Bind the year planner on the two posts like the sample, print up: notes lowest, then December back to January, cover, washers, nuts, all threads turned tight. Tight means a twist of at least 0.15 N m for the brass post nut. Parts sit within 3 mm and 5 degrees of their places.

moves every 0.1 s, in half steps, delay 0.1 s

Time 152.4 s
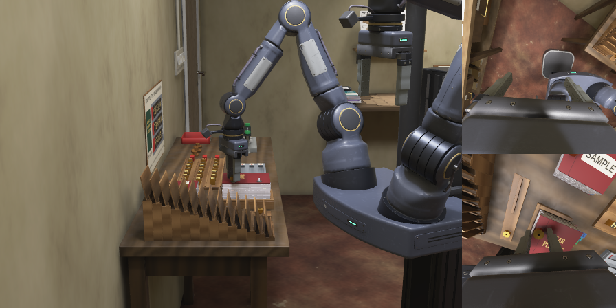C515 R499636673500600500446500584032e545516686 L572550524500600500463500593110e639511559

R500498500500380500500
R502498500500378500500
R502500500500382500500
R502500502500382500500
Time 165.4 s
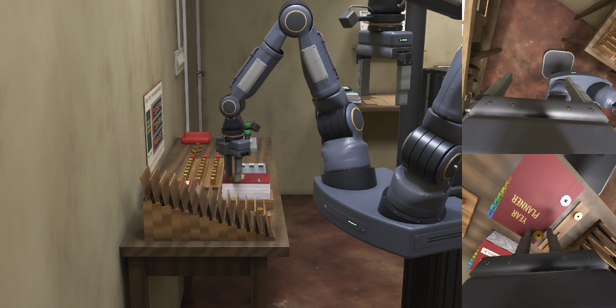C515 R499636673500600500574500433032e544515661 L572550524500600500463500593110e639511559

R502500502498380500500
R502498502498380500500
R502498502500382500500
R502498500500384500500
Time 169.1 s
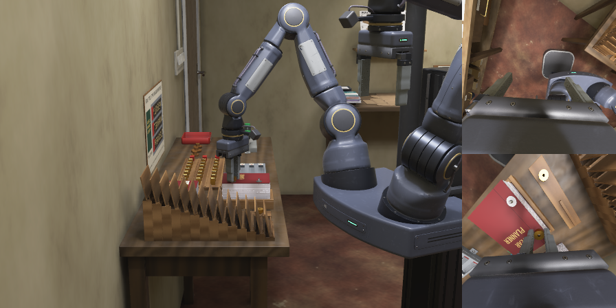C515 R499636673500600500434500425020e545518693 L572550524500600500463500593110e639511559

R502500504500622500500
R502500504500618500500
R504500504500620500500
R504500502500620500500
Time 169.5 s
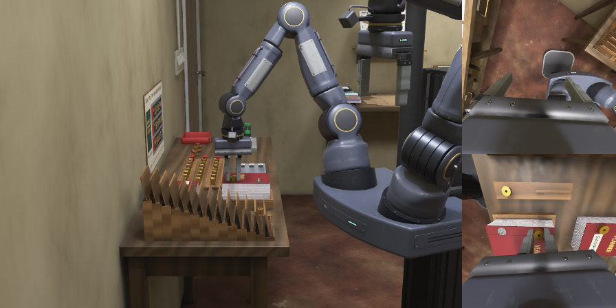C515 R498636673500600500400500503020e545517690 L572550524500600500463500593110e639511559

R504500502500618498500
R506500501500622498500
R506500501500622498500
R506500501500620498500e498494474
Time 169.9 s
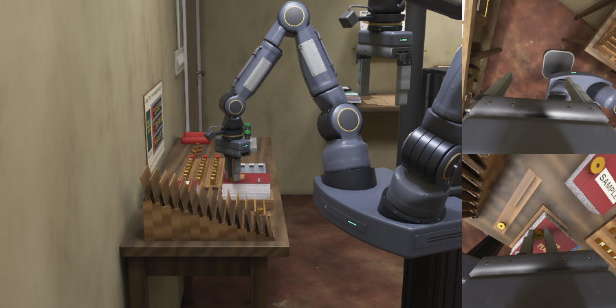C515 R498636673500600500439500580020e545516687 L572550524500600500463500593110e639511559

R506500501500620498500
R506500499500620498500
R506500499500618498500
R506500499500618498500
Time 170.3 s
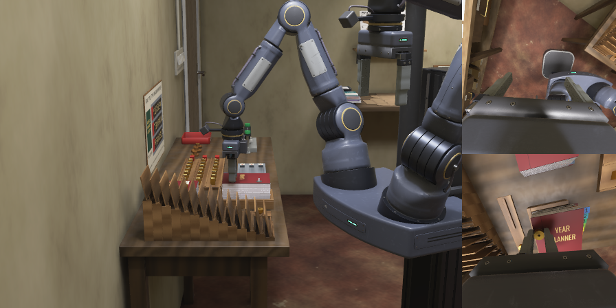C515 R498636673500600500524500597020e545515682 L572550524500600500463500593110e639511559

R504500500500620498500
R504500500500620500500
R504500500500620500500
R504500500500620500500
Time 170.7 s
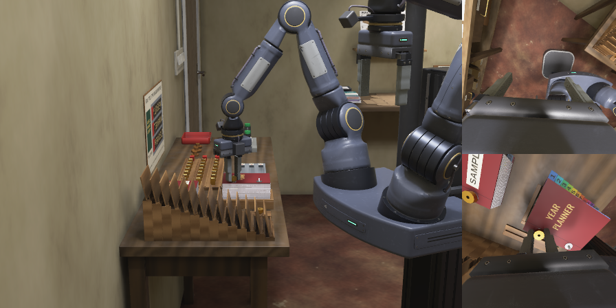C515 R499636673500600500590500543020e545514676 L572550524500600500463500593110e639511559

R504500500500618498500
R502500500500620498500
R502500500500620500500
R502500500500618500500
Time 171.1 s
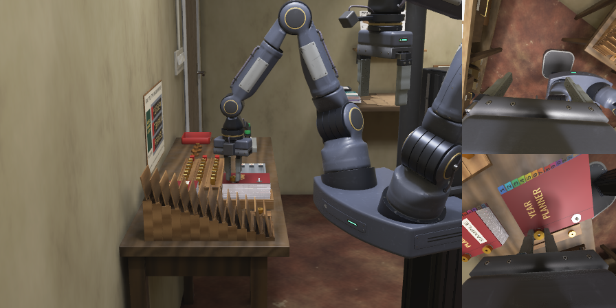C515 R499636673500600500590500457020e544514667 L572550524500600500463500593110e639511559

R502500500500620500500
R502500500500620500500
R500500500500612500500
R500500502500570500500
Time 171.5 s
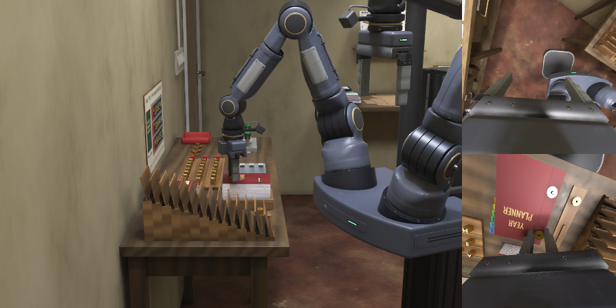C515 R499636673500600499523500403020e543516655 L572550524500600500463500593110e639511559

hold
hold
R502500502500500500500
R502500502500500500512
hold
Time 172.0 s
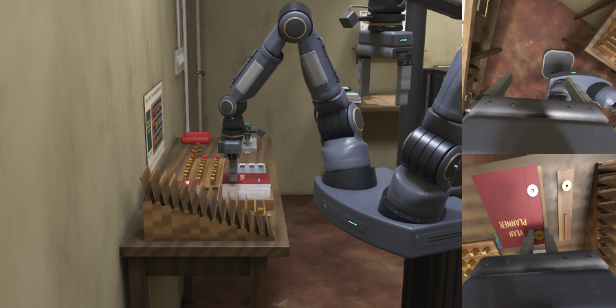C515 R499636673500600500493500400020e543517650 L572550524500600500463500593110e639511559

hold
hold
hold
hold
R500498500500492500500
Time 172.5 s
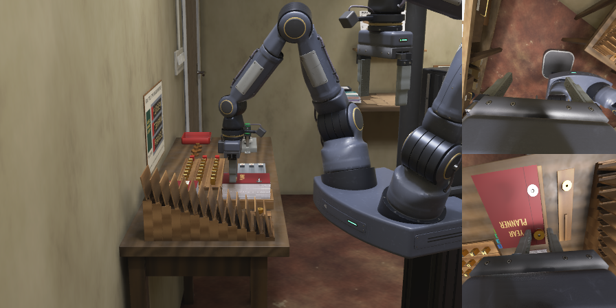C515 R499637673500600500493500400032e543517650 L572550524500600500463500593110e639511559

R502498500500456500500
R502498502500416500500
R502500502500398500500
R502500500500394500500
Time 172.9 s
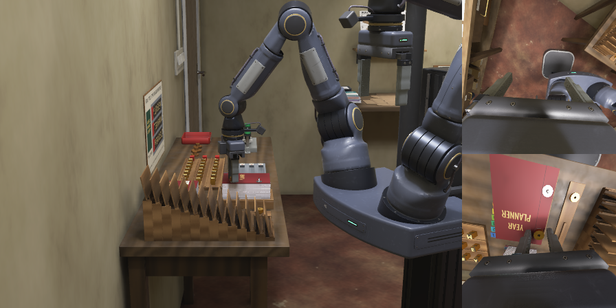C515 R499636673500600500533500406032e543516655 L572550524500600500463500593110e639511559

R502498500500392500500
R502498502500394500500
R502498502500392500500
R502498502498394500500
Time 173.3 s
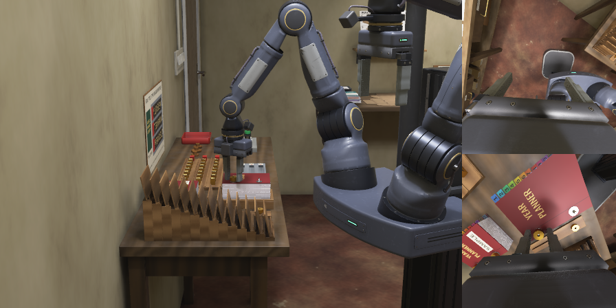C515 R499637673500600500591500458032e544514665 L572550524500600500463500593110e639511559

R502500500498394500500
R502500502500392500500
R502498502500392502500
R502498500498396500500
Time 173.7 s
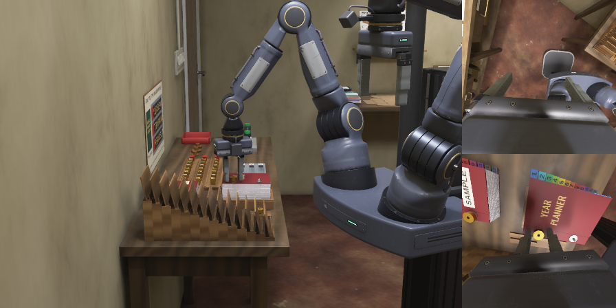C515 R499637673500600500594500535032e544514674 L572550524500600500463500593110e639511559

R502498500500392500500
R502500502500392500500
R502500502500394500500
R502498502500392500500
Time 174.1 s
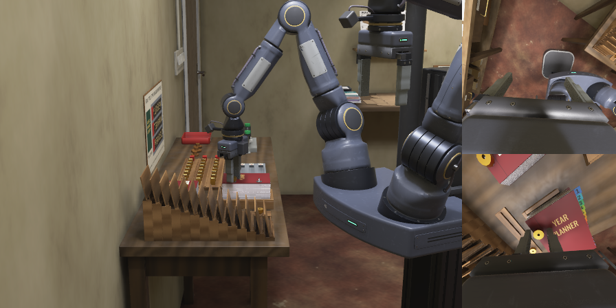C515 R499637673500600500540500592032e544515680 L572550524500600500463500593110e639511559

R502498500500394500500
R502500500500402500468
R500500502500438500500
R502498502498478500500
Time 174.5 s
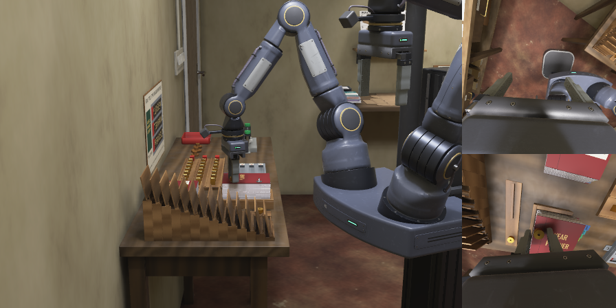C515 R499637673500600500468500595032e544515684 L572550524500600500463500593110e639511559

R502498500
hold
hold
R502498500500508500500
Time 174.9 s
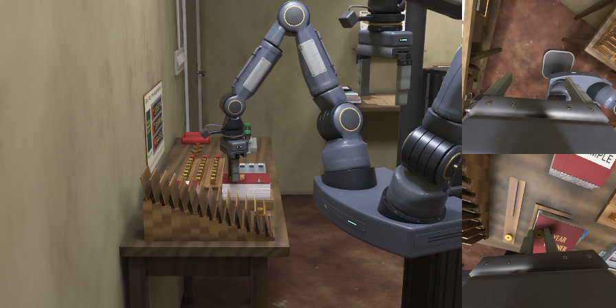C515 R499636673500600499464501593020e545516685 L572550524500600500463500593110e639511559

R502498500500550500500
R502500500500594500500
R502500500500618500500
R502500500500622500500
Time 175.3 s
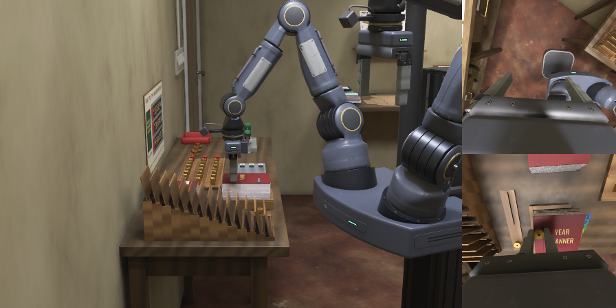C515 R499637673500600499509501600020e545515684 L572550524500600500463500593110e639511559

R502500500500620500500
R502500502500618498500
R502500502500618498500
R502500502500622498500
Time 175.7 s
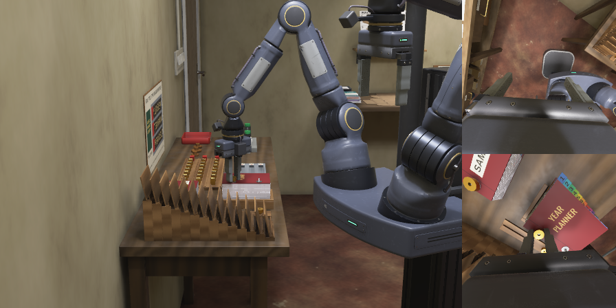C515 R499637673500600499583500556020e544514678 L572550524500600500463500593110e639511559

R502500502500622500500
R504500502500620498500
R504500502500622498500
R504500502502620498500
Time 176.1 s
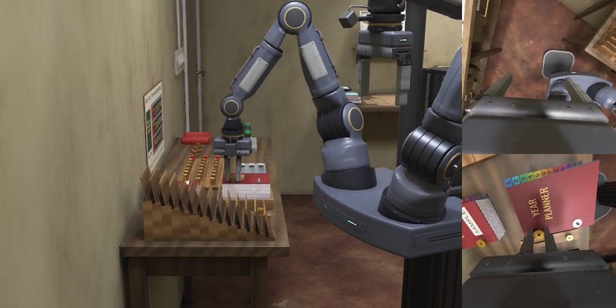C515 R498637673500600499596500471020e544514670 L572550524500600500463500593110e639511559

R504500502502622498500
R504500502500616498500
R504500502500588500500
R504498502500550500500
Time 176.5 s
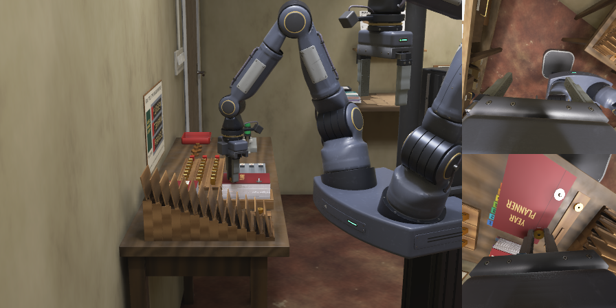C515 R498637673499600500542500409020e543515659 L572550524500600500463500593110e639511559

R504498502500522498500
R504500500500508498500
hold
hold
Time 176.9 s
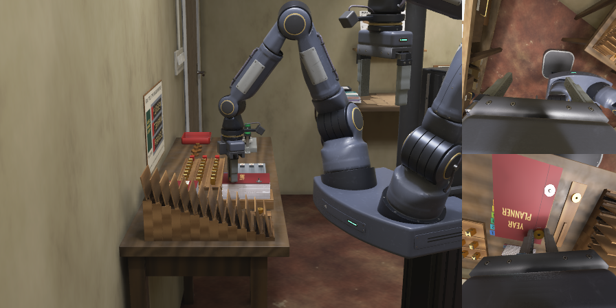C515 R498637673499600500527500404020e543516656 L572550524500600500463500593110e639511559

R506498499500500500516
hold
hold
R504500502
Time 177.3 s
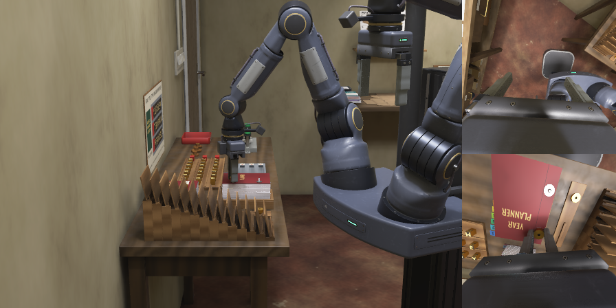C515 R498637673499600500527500404020e543516656 L572550524500600500463500593110e639511559

hold
hold
R502490500500496500500
R504472498500490500500
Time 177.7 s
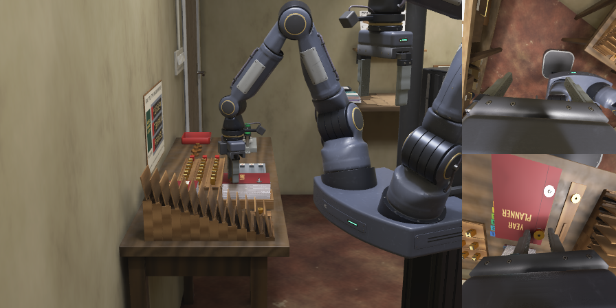C515 R499636673500600500527500404036e543516656 L572550524500600500463500593110e639511559

R511466491500470500500
R521476482500442500500
R528486476500416500500
R530492471500402500500
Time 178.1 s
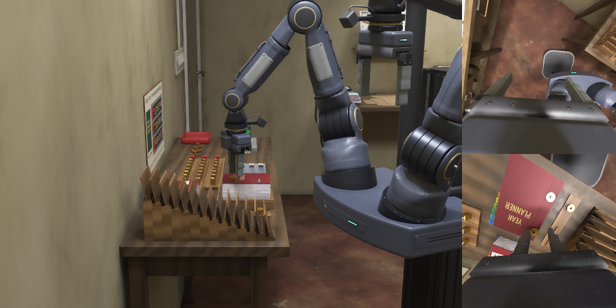C515 R502631670500600500556500417036e550512659 L572550524500600500463500593110e639511559

R532494469500394500497
R534496469500390500500
R534500469500392500500
R532504471500392500500
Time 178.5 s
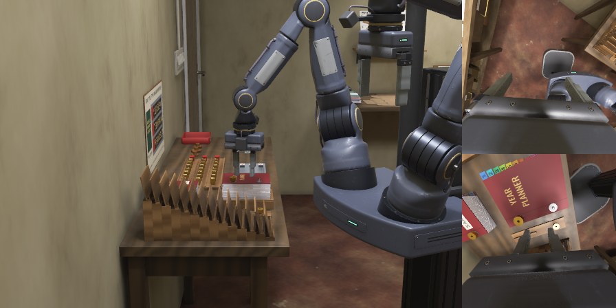C515 R508630663499600500598500482036e556510668 L572550524500600500463500593110e639511559

R528514474500392500500
R524526478500390500500
R522532480500392500500
R521536482500390498500
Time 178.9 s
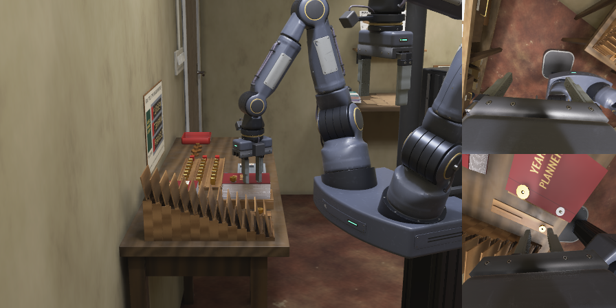C515 R514634658500600500581500559033e555510673 L572550524500600500463500593110e639511559

R519538482500394500500
R519540484500400500500
R517540487500422500500
R511544493498452500500
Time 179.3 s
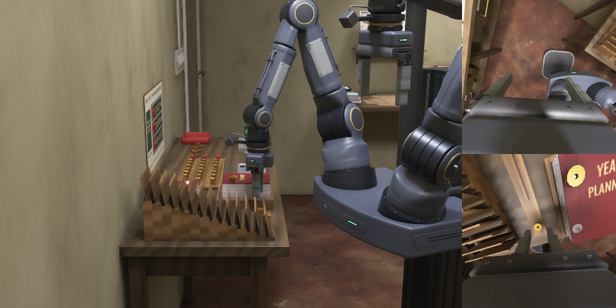C515 R517643654500600500518500598033e547513671 L572550524500600500463500593110e639511559

R506536498498478500500
R502518500500492500500
hold
hold
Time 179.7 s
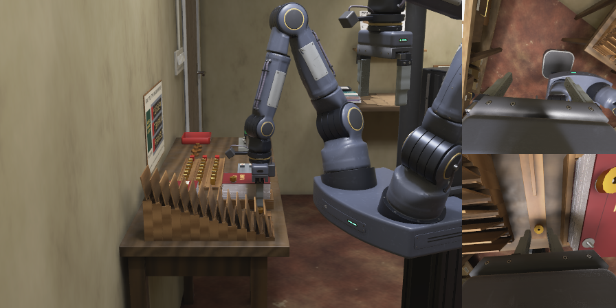C515 R518649653500600500502500600033e540516667 L572550524500600500463500593110e639511559

hold
hold
hold
R500500502
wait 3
R502510502
